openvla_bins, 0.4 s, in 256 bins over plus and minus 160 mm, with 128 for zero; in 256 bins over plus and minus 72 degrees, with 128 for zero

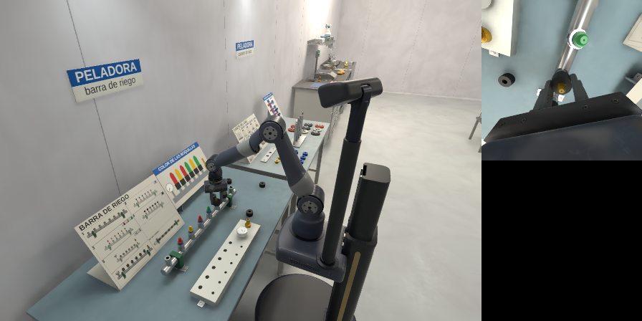R -124 210 1345, 0 88 47, -98 9 -17, 36. Base. Camera 925, -1 -88 -47

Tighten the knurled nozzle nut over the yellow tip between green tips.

128 129 128 128 203 168 59 128 128 128
